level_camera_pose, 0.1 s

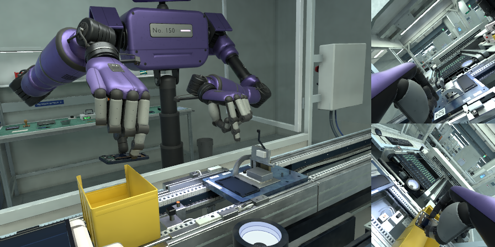R -163 184 667, -9 99 -7, 62 0 -78, 16, tips 27 54 217, 28 113 219, 11 78 110, -17 75 98, -38 73 89. L 181 260 1002, 26 88 -39, -50 47 73, 0, tips 37 -77 140, 30 -84 218, 11 -76 130, -17 -70 116, -39 -68 104. Camera 397, -1 19 98, 100 7 0
R459546417491599493562500422016t500500500i500500500m500500500r500500500l500500500 L545565500526588461450547573000t500500500i500500500m500500500r500500500l500500500

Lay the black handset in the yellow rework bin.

R453547414488599493555501416001t503528491i504472491l501500501 L545564501526588461450547573000l501500500
